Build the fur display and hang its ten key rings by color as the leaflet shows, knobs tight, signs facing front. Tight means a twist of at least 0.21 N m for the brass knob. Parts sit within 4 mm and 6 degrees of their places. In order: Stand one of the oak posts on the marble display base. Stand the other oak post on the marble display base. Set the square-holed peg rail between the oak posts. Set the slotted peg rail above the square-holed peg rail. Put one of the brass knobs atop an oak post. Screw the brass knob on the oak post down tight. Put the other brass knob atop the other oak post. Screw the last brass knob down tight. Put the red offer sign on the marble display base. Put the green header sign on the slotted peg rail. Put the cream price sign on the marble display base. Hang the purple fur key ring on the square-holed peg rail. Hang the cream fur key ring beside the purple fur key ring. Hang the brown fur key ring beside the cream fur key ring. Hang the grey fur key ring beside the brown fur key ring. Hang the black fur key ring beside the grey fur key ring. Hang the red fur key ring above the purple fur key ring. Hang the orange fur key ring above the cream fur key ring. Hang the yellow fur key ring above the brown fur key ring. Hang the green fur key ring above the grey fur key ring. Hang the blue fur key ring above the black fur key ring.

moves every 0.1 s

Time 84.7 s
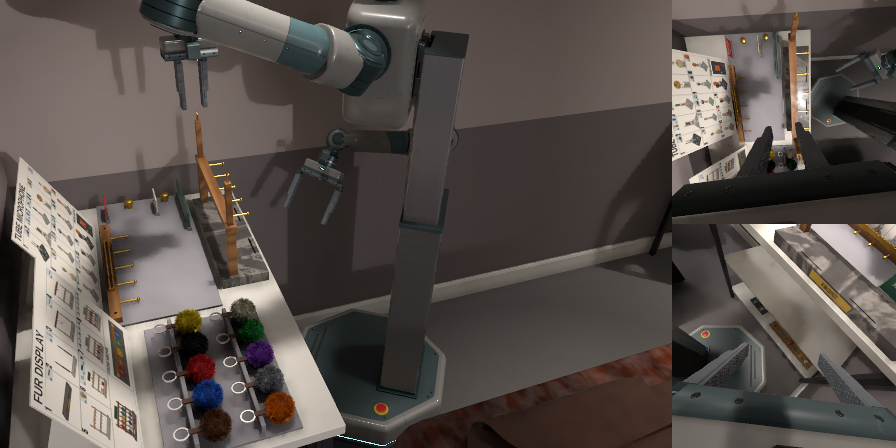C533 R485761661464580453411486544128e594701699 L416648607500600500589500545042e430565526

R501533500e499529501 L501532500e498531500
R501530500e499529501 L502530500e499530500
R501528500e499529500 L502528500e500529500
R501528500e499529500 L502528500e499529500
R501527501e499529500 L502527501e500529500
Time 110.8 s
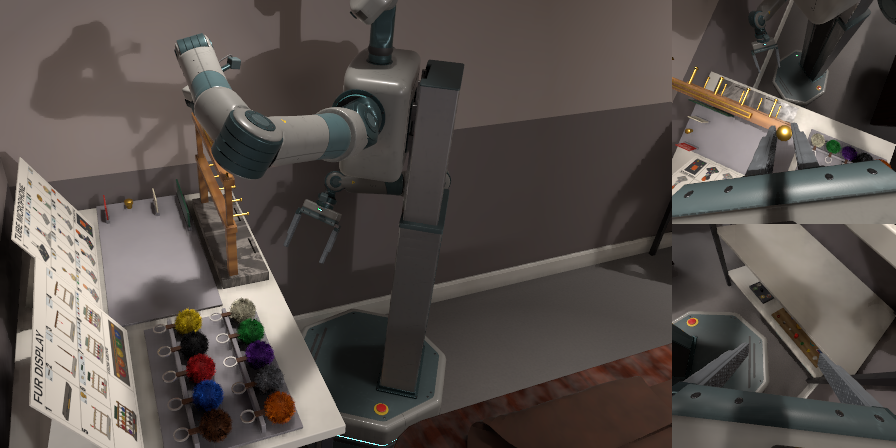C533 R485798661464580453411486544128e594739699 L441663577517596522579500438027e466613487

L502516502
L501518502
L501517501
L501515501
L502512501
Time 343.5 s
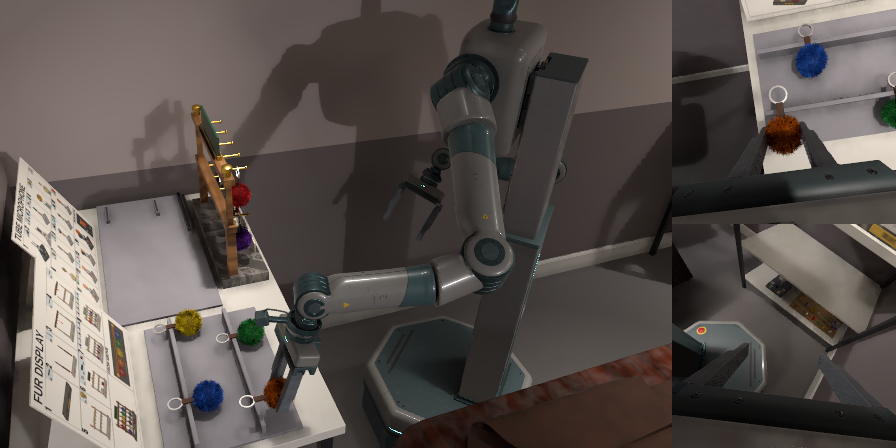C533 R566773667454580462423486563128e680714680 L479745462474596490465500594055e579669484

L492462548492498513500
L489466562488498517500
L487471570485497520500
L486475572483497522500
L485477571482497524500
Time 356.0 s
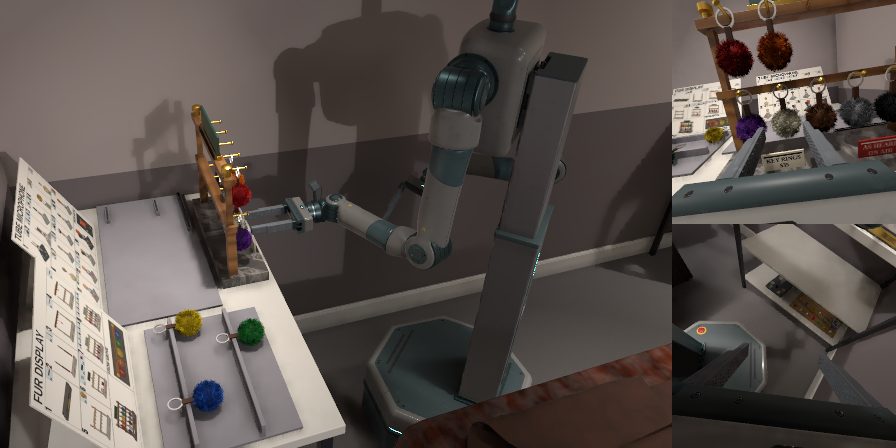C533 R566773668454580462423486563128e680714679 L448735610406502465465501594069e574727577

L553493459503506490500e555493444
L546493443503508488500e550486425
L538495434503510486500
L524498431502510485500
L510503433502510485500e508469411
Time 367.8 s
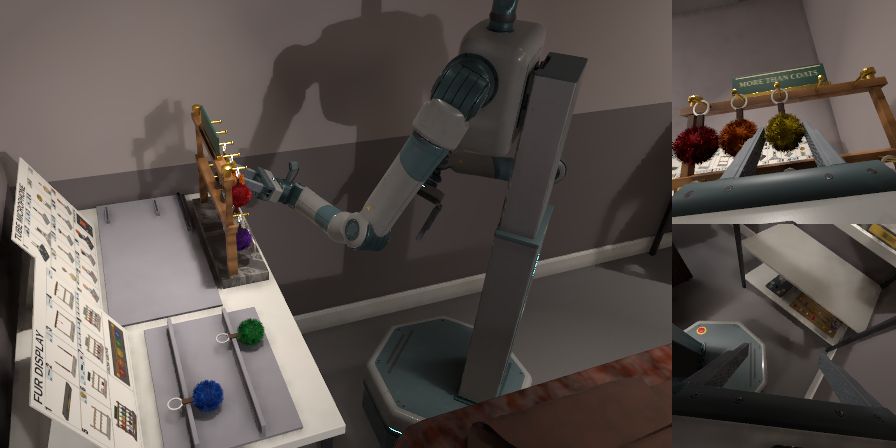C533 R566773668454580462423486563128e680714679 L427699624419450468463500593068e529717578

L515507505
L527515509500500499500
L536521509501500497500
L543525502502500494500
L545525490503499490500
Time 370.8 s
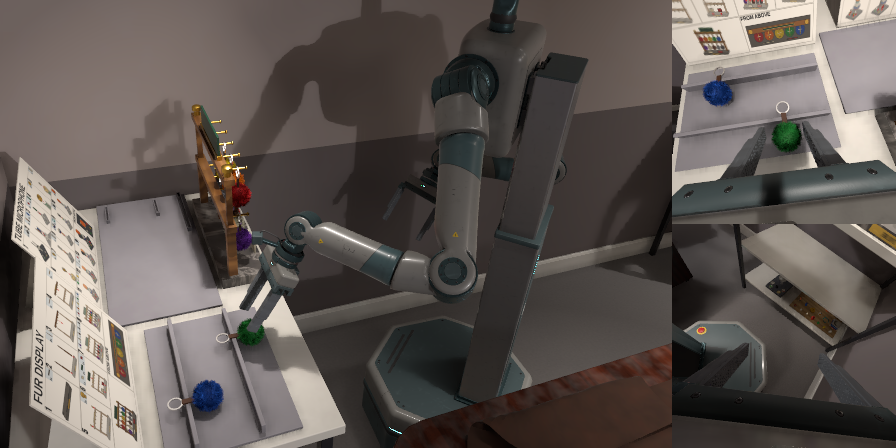C533 R566773668454580462423486563128e680714679 L458741516453587483465500594068e568689498

L501500500
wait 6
L500498501
hold
hold
L500508502
L500517503
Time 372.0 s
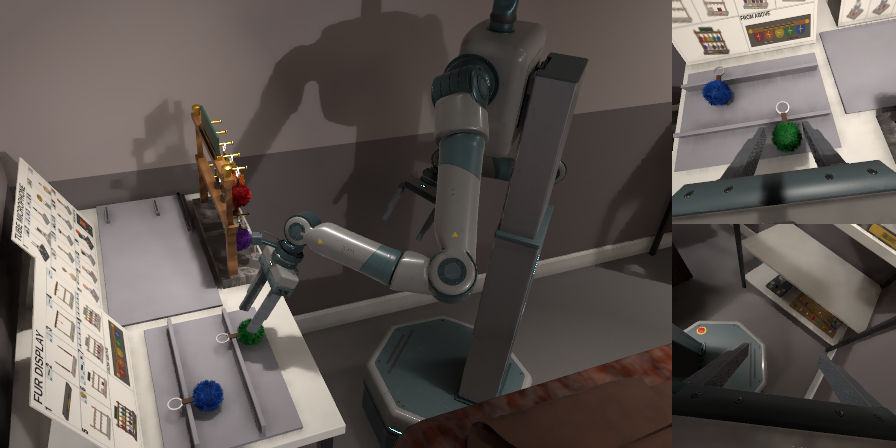C533 R566773668454580462423486563128e680714679 L457742516453587482465500594068e568689498

L500529503
L500534503
L500532502
L500525502
L501516501
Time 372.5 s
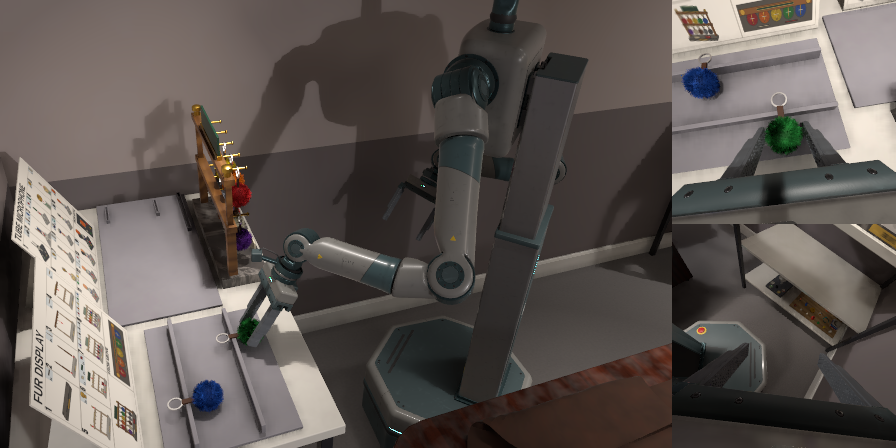C533 R566773668454580462423486563128e680714679 L457753516453587482465500594068e569694502

hold
hold
hold
hold
L500498501500500500460
L500498501500500500460
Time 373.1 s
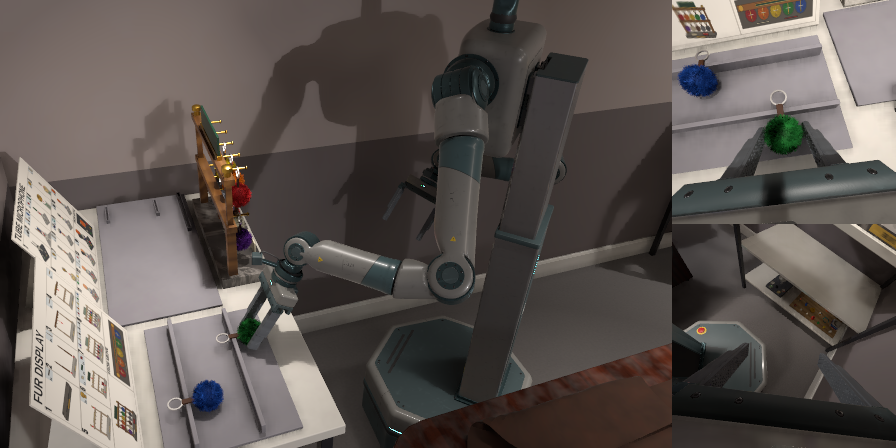C533 R566773668454580462423486563128e680714679 L457756516453587482465500594068e569695503

L500498501500500500460
L501499501500500500490
L501499501500500500490
L501499501500500500490
L501498500
L501491500
L500483500
L500473500
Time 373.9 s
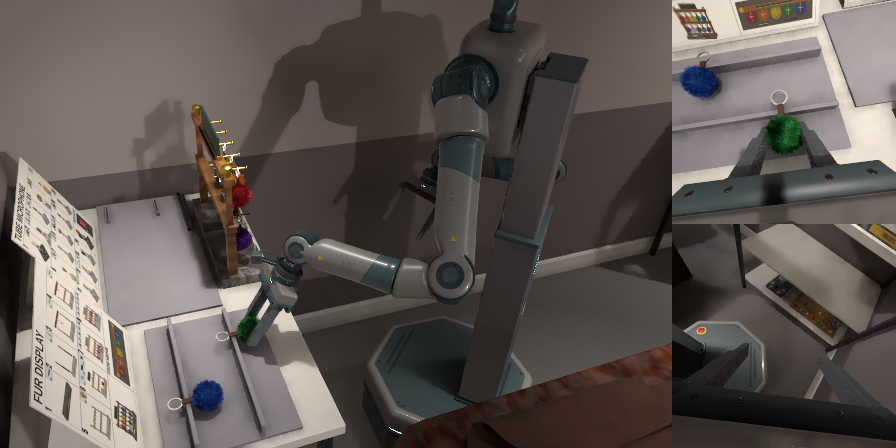C533 R566773668454580462423486563128e680714679 L457755517453587483465500594055e569694502

L501467501
L502464505
L505465513499500501500
L508470528497500503500e497500501
L512477543495500506500e500511511
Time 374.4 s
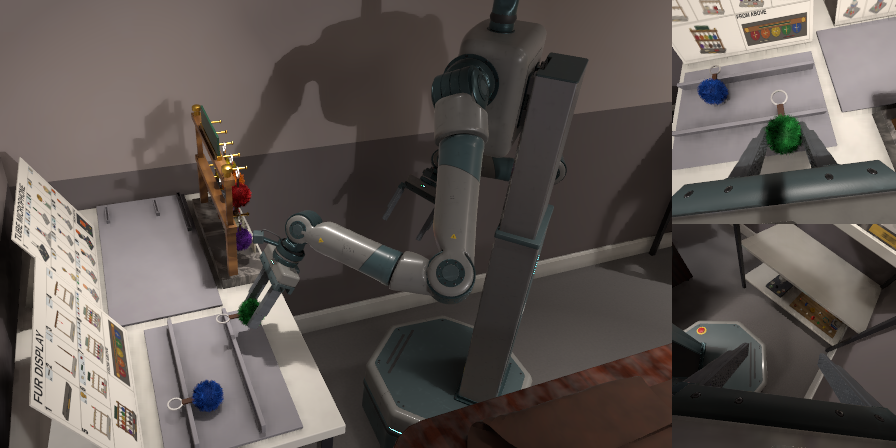C533 R566773667454580462423486563128e680714679 L458742519453586482465500594055e568691500

L515486559492500510500e502524523
L518494569489500512500
L520500575487500514500
L520503577486500514500
L519503579485501516500
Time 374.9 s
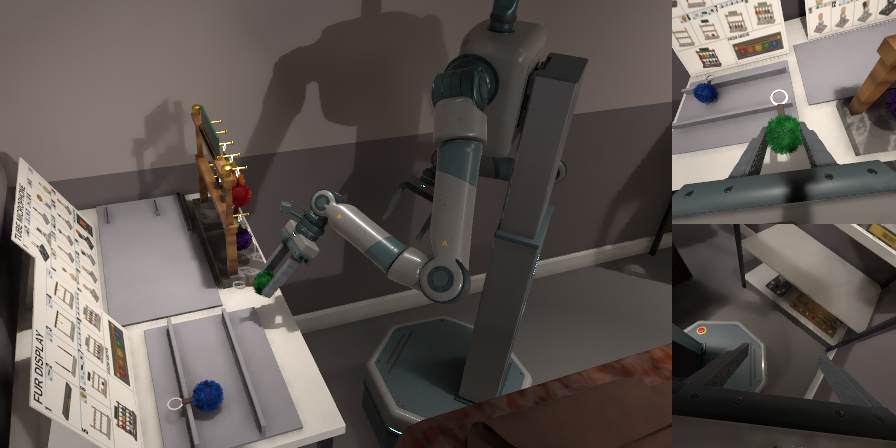C533 R566773668454580462423486563128e680714679 L464739542442576471464508593055e569704513

L516500580484502517500e506541563
L513496581483503519500e506536564
L509490582484504521500e504531563
L504483583485505524500e502527561
L499477583486506526500e498523558
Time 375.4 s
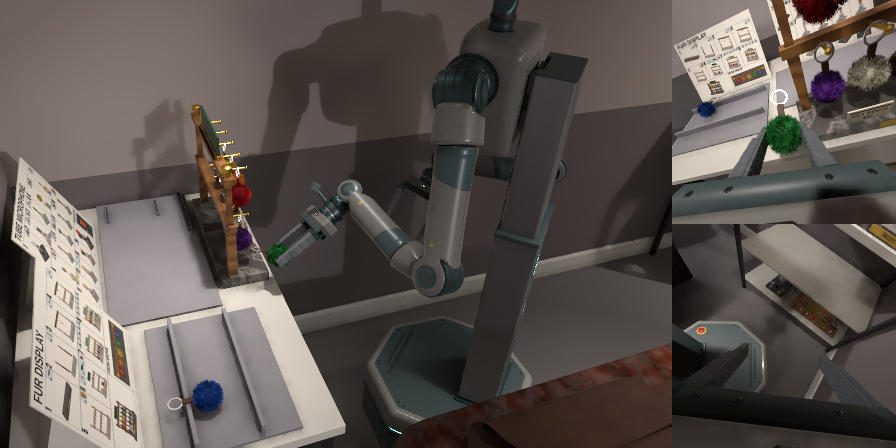C533 R566773668454580462423486563128e680714679 L468738576424549458463521591055e571719539

L493469581488507528500e492518554
L489462579489508531500e485513549
L484455576491508533500e478509546
L480450574493508535500e470506544
L477447572495507536500e463503545
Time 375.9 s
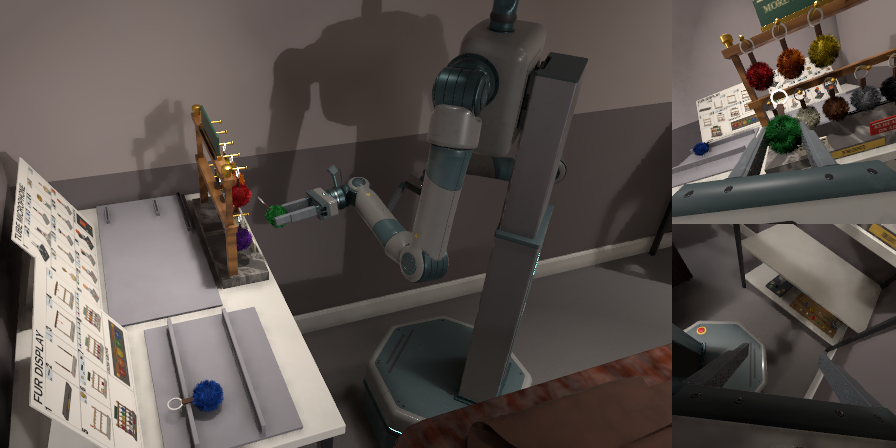C533 R566773668454580462423486563128e680714679 L463724607408508460462519591055e564725559

L475447571496506536500e456499547
L474449570497506535500
L472451569497505533500
L467456567498504529500
L462461563499503524500
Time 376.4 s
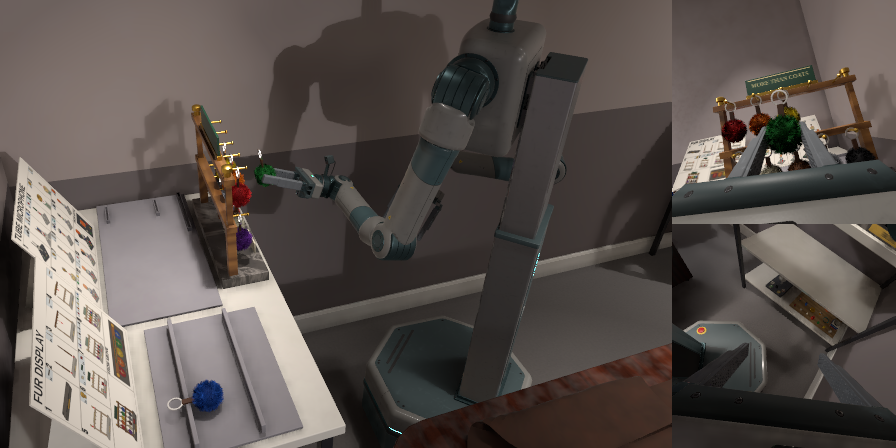C533 R566773668454580462423486563128e680714679 L452705635413463467462506592055e546723580

L456469550500503517500
L452476536501502510500
L456485518
L465491506
L479496499
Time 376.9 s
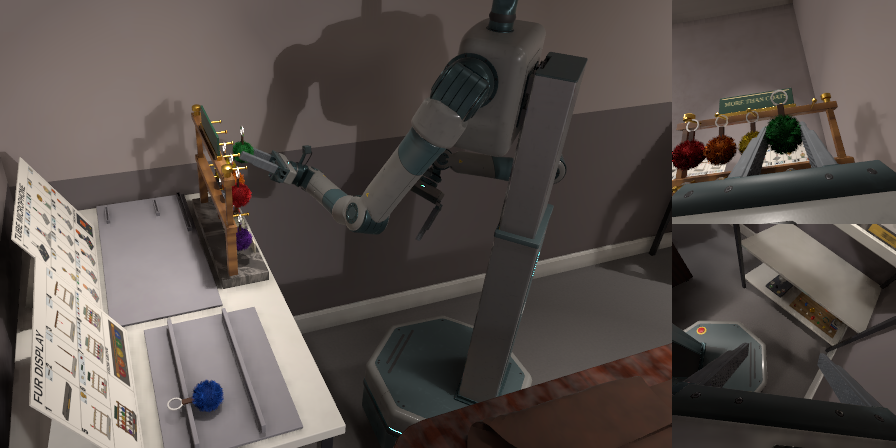C533 R566773668454580462423486563128e680714679 L436696649420449468463500593055e530715597

hold
hold
L499499499
hold
hold
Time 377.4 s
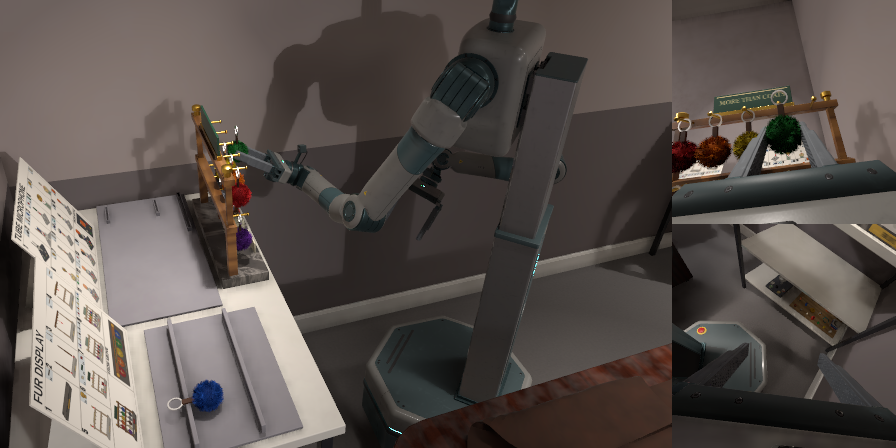C533 R566773668454580462423486563128e680714679 L432696648419450469464500593055e528714597

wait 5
L501499498
hold
hold
L501499499
hold
hold
L495499496
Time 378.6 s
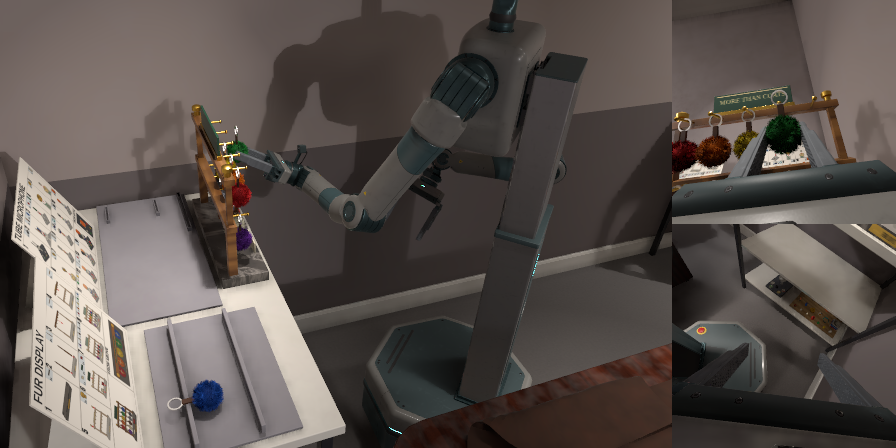C533 R566773668454580462423486563128e680714679 L432696648419450469464500593055e528715597

L487499492
L479499488
L474499486500500499500
L474501486
L478503488
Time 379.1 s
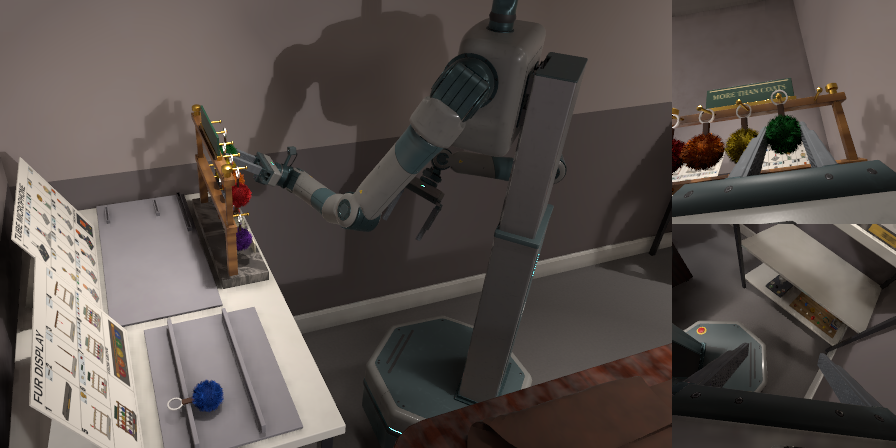C533 R566773668454580462423486563128e680714679 L423696643419450469464500593055e524713596

L485505492
L491507496
hold
L499503499
hold
hold
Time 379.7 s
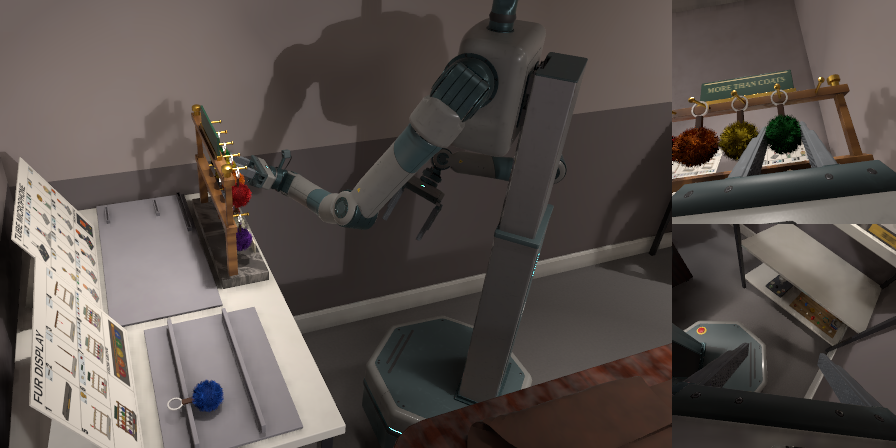C533 R566773668454580462423486563128e680714679 L420698642419451469464500593055e522711596

L501500499500499500513
hold
hold
hold
L502499500
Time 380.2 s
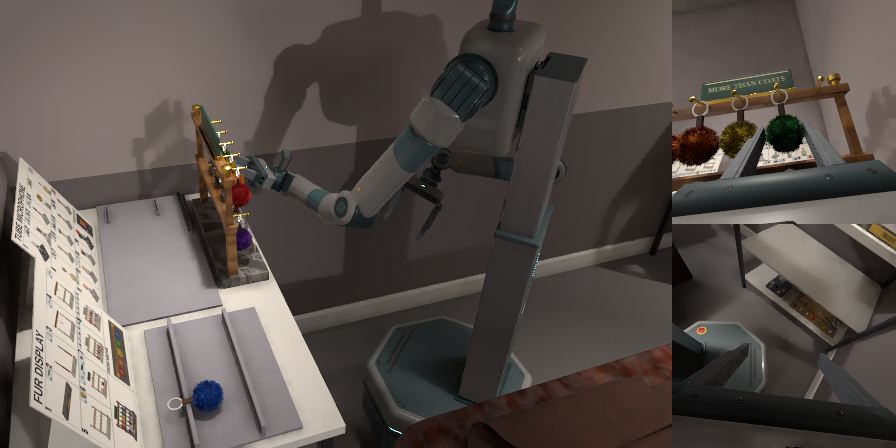C533 R566773668454580462423486563128e680714679 L420699642419451468463500593068e522711597

L507502502
L515507505
L527515509
L536521509501500499500
L543525499502500496500
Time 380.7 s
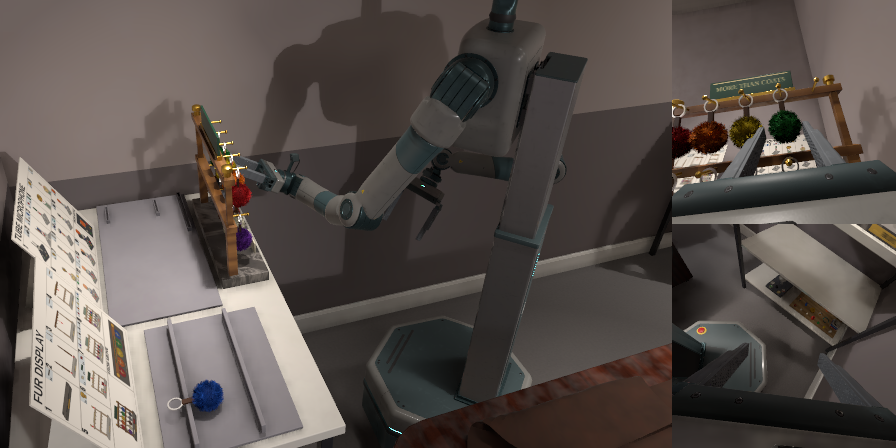C533 R566773668454580462423486563128e680714679 L428704645419451468463500593068e526713598

L545524485503500493500
L547524464503499489500
L546522447504498487500
L544520433505497484500e546519434
L541518427506496483500e545514432
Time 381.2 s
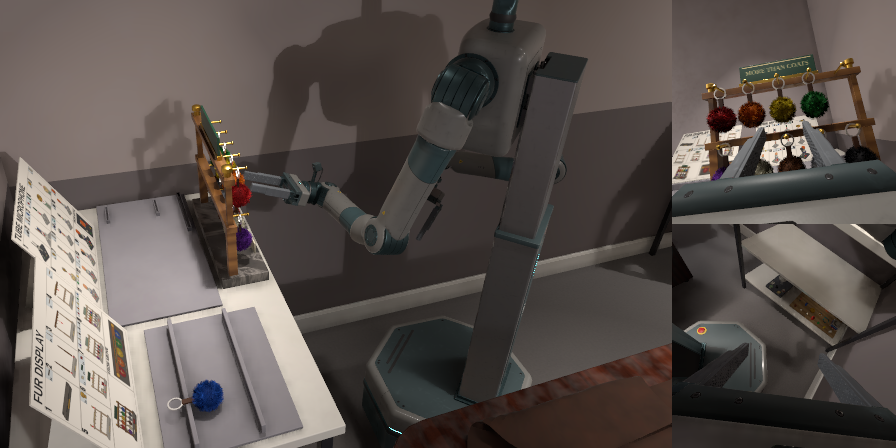C533 R566773668454580462423486563128e680714679 L446713629412468464462502592068e543722582

L537516424506496481500
L534515422506495480500
L530514420507495479500
L525512417507494478500e535493438
L519510416508494478500e528488438
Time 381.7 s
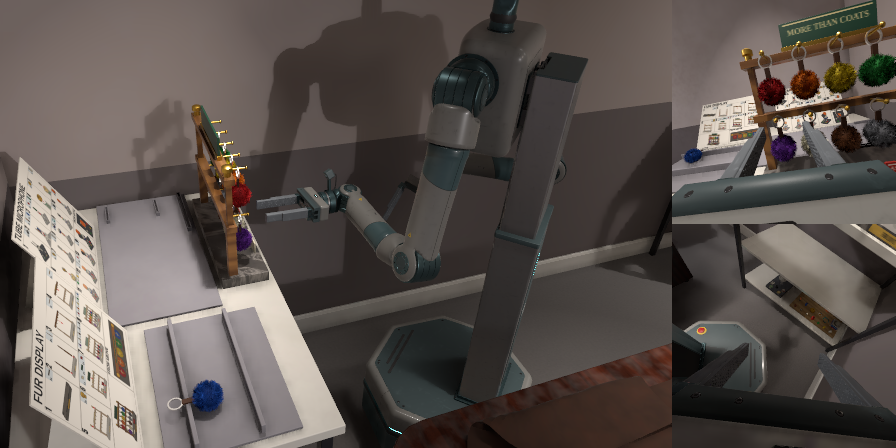C533 R566773668454580462423486563128e680714679 L458719597410498457457505590068e560724556

L512507415508494478500e520483438
L504505415509495477500e511479438
L497503416510496477500e503474438
L490501418510496478500e494469439
L485499420511497478500e489464439
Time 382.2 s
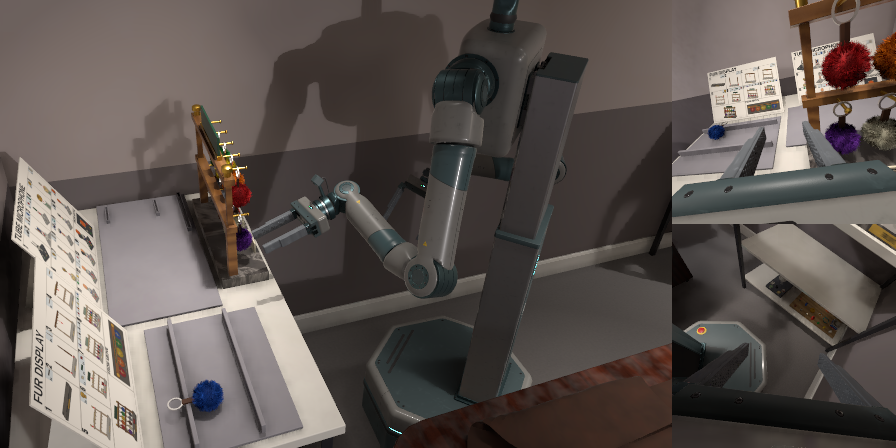C533 R566773668454580462423486563128e680714679 L459722567416528454454507589068e565715530

L482499421511498479500e487459438
L482500421511499479500e488454438
L483502421511500480500e492449438
L484504421511500480500e496445441
L485505422512501481500e500443445
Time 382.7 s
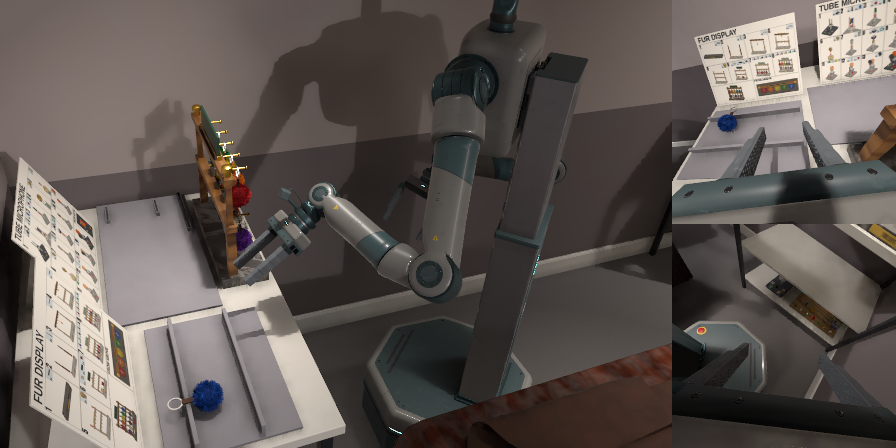C533 R566773668454580462423486563128e680714679 L452723535428556459455507589068e562697506

L486506422512502482500e502444451
L487507422511503483500e504447457
L488508422510503484500e502450464
L488509422510503485500e499454470
L489510422509503486500e495458476
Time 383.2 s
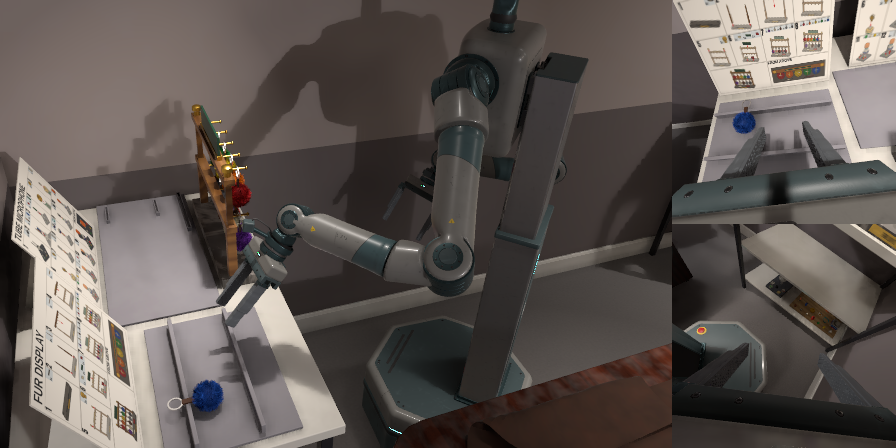C533 R566773667454580462423486563128e680714679 L446727501444578473460503592068e563676489

L488513422508503488500e489463481
L489515422507502489500
L489521427505502492500
L490525434
L493527452
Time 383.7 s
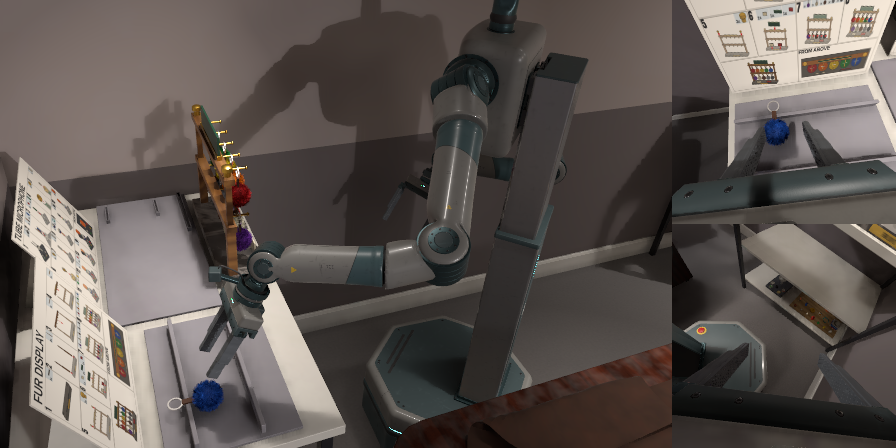C533 R566773667454580462423486563128e680714679 L442735472454587482464500593068e558664483

L496524470
L499517486
hold
L501503499
hold
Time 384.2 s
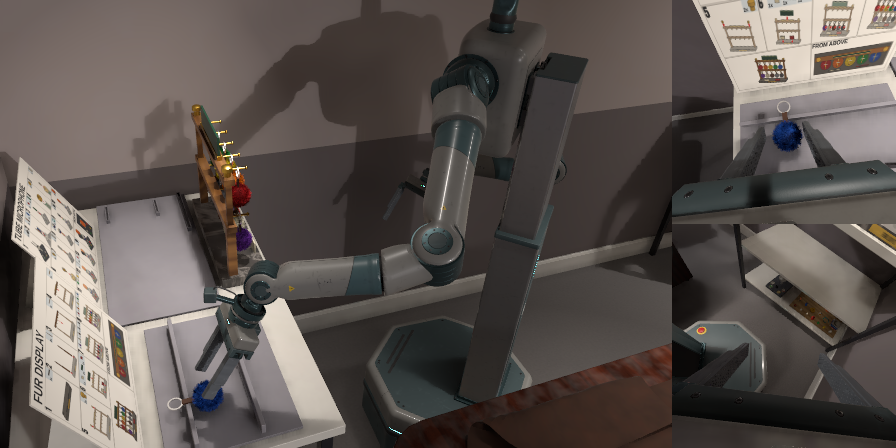C533 R566773668454580462423486563128e680714680 L441741466454587482464500593068e555666484

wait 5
L500498502
hold
hold
hold
L501498501
hold
hold
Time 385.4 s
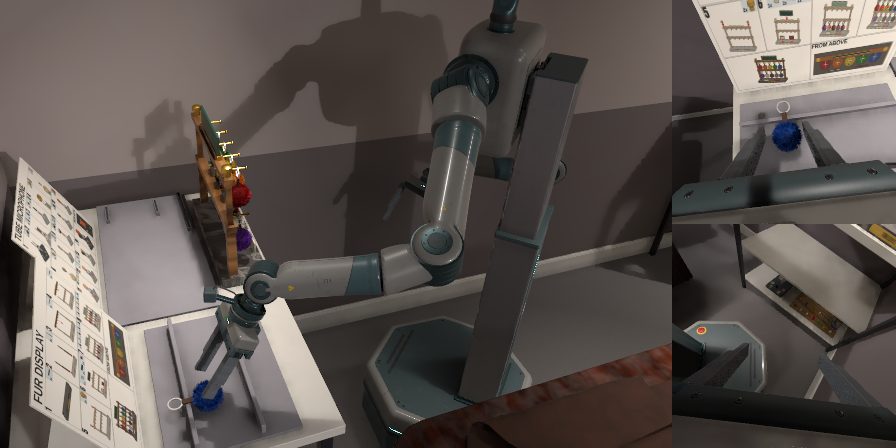C533 R566773668454580462423486563128e680714680 L441741466454587482463500593068e555666484

L500508502
L499517502
L499529502500501501500
L499535502
L500533502
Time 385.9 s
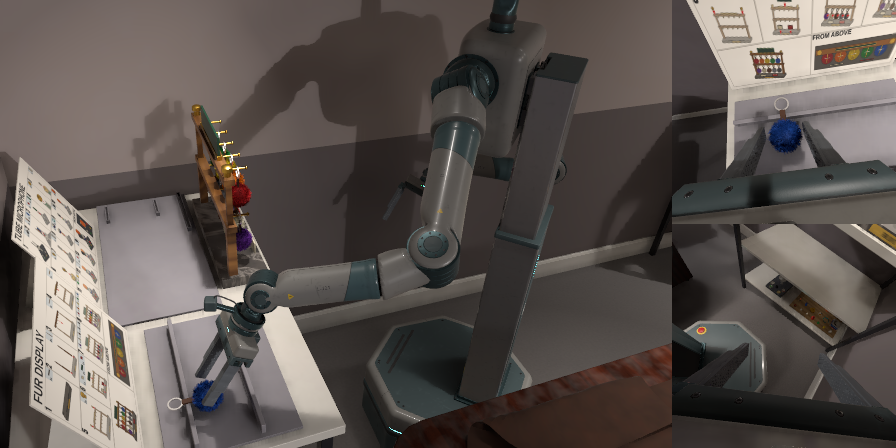C533 R566773668454580462423486563128e680714679 L440748467453587482464500593068e554669487

L500526502
L501515502
hold
L501501501
hold
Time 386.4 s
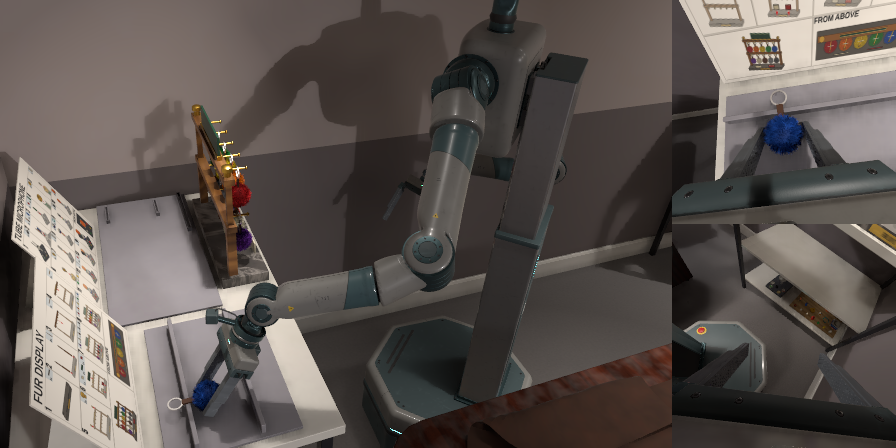C533 R566773668454580462423486563128e680714680 L440755467453586482464500593068e553673489

hold
L501499500500500500460
L501499500500500500460
L501499501500500500460
L501499501500500500490
L501499501500500500490
L501499501500500500490
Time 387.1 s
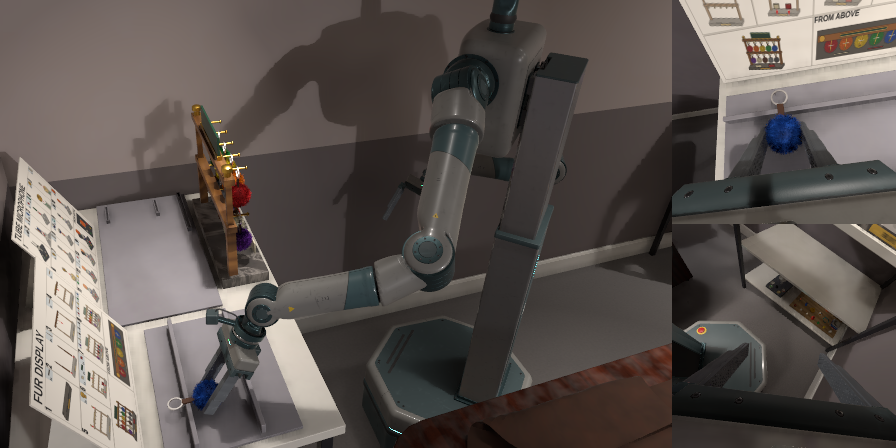C533 R566773668454580462423486563128e680714680 L440756467453586482464500593055e553673489

L501497501
L501491500
L500482500
L500472500
L501464502
L503461509e506480488
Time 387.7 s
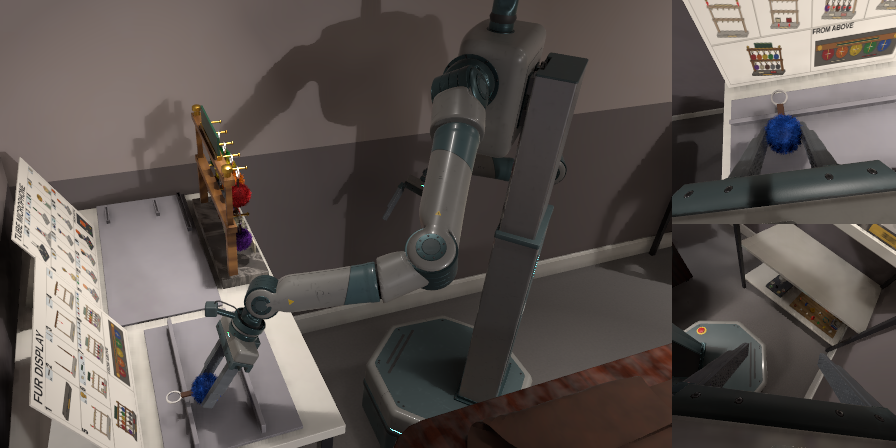C533 R566773667454580462423486563128e680714680 L440749467453586482464500593055e554670487

L506460518e508482489
L511463537500500499500
L516467555
L520473570500499501500
L522478578500499504500
